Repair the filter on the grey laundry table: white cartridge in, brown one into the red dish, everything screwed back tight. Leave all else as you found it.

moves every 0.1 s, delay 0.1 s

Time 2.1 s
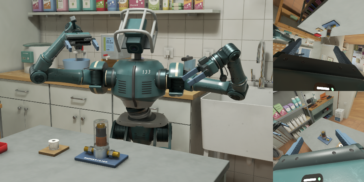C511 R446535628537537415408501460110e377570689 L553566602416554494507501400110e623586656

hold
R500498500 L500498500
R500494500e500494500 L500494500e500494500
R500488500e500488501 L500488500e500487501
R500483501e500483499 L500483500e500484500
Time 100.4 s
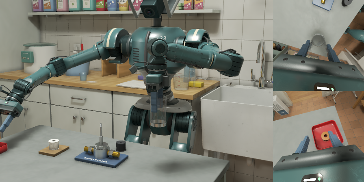C511 R364612584468568434409499543065e401562692 L521582547501600500534499594056e589544570

R549505505500485499500e497495519
R554506506500486499500
R555505506499487500500
R555507507499487500500
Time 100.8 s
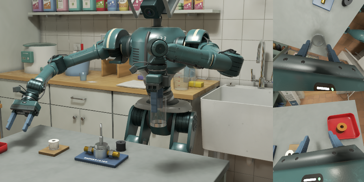C511 R384613586482568429403500525065e400560698 L521582547501600500534499594056e589544570

R554506507500486500500
R552505506500487500500
R549505506500488500500
R540504505500490499500
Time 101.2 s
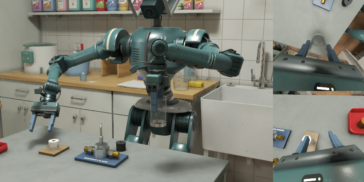C511 R407616590495567426400499506065e400561703 L521582547501600500534499594056e589544570

R526503503500493499500
R514502502
R506501501500499500500
hold
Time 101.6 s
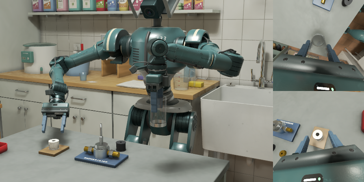C511 R417617591502567426400500497065e401563704 L521582547501600500534499594056e589544570

hold
R500504497
R501509494e500501493
R502516490e502507488
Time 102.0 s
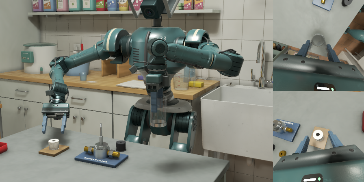C511 R418619590502567426400500497065e401563702 L521582547501600500534499594056e589544570

R502521487
R502522487
R502519489
R501513492
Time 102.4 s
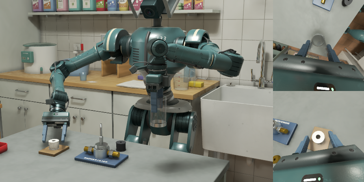C511 R418626585502567426400500497065e403568697 L521582546501600500534499594056e589544570

R500508495
hold
hold
R500500500500500500495
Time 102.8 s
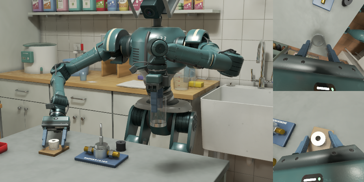C511 R419630583502567426400500497065e404571695 L521582546501600500534499594056e589544570

R500500500
R500500500500500500495
hold
R500499500500500500495
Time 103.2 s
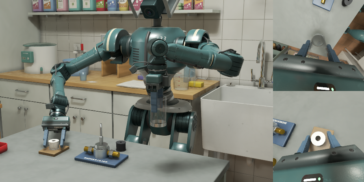C511 R419630583502567426400500497056e404571695 L521582547501600500534499594056e589544570

hold
R500500500500500500495
hold
R500500500500500500495
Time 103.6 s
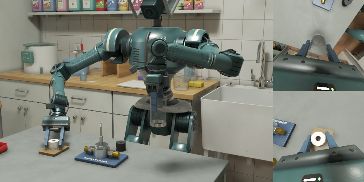C511 R419629583502567426400500497046e404570695 L521582547501600500534499594056e589544570

hold
R500500500500500500495
hold
hold
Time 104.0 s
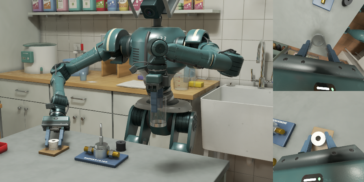C511 R419629583502567426400500497041e404570695 L521582547501600500534499594056e589544570

R500500500500500500505
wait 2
R500494500
R501485500
R503472499500498500500
R507462497500495500500
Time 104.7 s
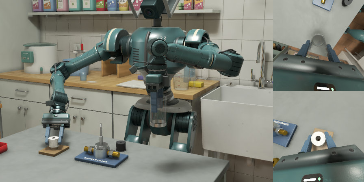C511 R419625583502567426400500497041e404569695 L521582546501600500534499594056e589544570

R512455495501494500500
R517452493501493500500e493480493
R524454490500493500500e495483488
R530459488500492500500
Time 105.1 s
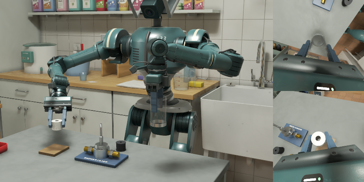C511 R426603580510568427401500486041e400560692 L521582547501600500534499594056e589544570

R538468485500491499500
R544476482500490500500
R548486480500490500500
R549493479500491500500
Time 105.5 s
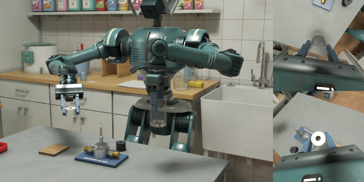C511 R445592573521568430404500472041e402560680 L521582547501600500534499594056e589544570

R549498479499492500500
R548500480499493499500e515505465
R541500483500494499500
R531501487500495500500
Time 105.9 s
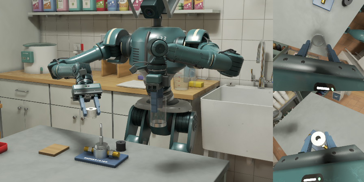C511 R463591566528567432407500462041e407562668 L521582547501600500534499594056e589544570

R519507492
R508510496
R503508499
hold
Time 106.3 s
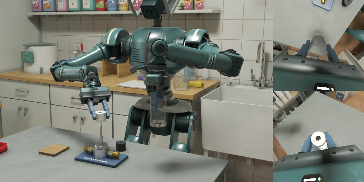C511 R470594563530567433409500459041e411564662 L521582547501600500534499594056e589544570

hold
hold
R500503500
R500508500
R500516500
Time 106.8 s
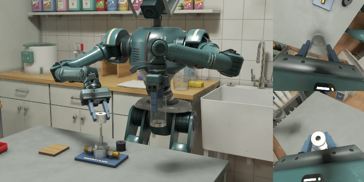C511 R471596563530567432409500460041e412565662 L521582547501600500534499594056e589544570

R499521500
R500523500
R500522501
R500517501
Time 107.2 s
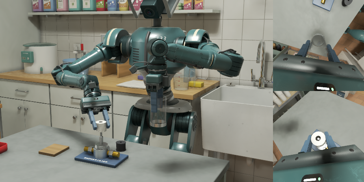C511 R471605563530567433409501460041e413568663 L521582547501600500534499594056e589544570

R500511500
R500507500
R500505500
R500503500
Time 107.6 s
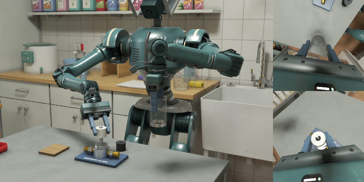C511 R470609563530567432409500460041e414571664 L521582546501600500534499594056e589544570

hold
hold
hold
R500504500
R500509500
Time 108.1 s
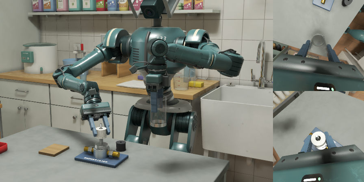C511 R471610563530567432409500460041e414571664 L521582547501600500534499594056e589544570

R500513500
R500513500
R500511500
R500508500
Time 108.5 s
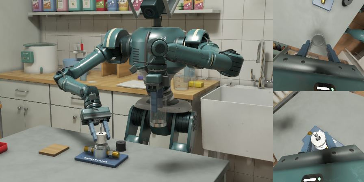C511 R471615563530567432409500460041e415574664 L521582547501600500534499594056e589544570

R500504500
hold
hold
R500500500500500500519
hold
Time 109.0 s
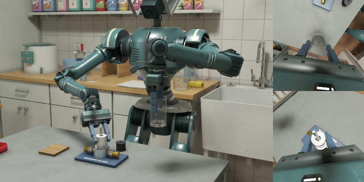C511 R471617562530567432409500460041e416575664 L521582547501600500534499594056e589544570

hold
hold
hold
hold
R499498502
